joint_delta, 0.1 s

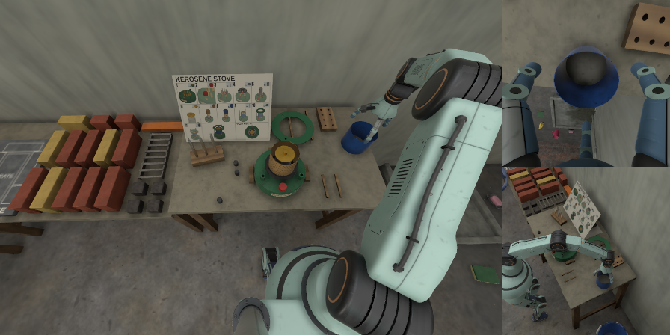R joints 28 51 64 4 59 -8, 559 -301 134, 0 0 -100, 93 -36 0, 142, tips 0 -80 147, 69 39 146, -69 40 147. Torso joints 294. Base. Head 0 62. Camera 35 209 747, 46 0 -89, 0 -100 0

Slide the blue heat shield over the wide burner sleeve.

R501501501499494500500t500500500i500500500m500500500 B500500500 E500499
